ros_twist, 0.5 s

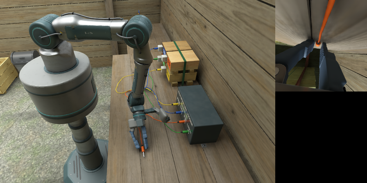R 344 -395 20, -9 -83 -55, 97 -20 14, 22. Camera 191 -873 810, 20 74 -65, 95 -30 -4

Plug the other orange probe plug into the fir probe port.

twist: {linear: {x: 0.001, y: 0.000, z: -0.003}, angular: {x: 0.00, y: 0.00, z: 0.00}}
gripper: {position: 0.001}
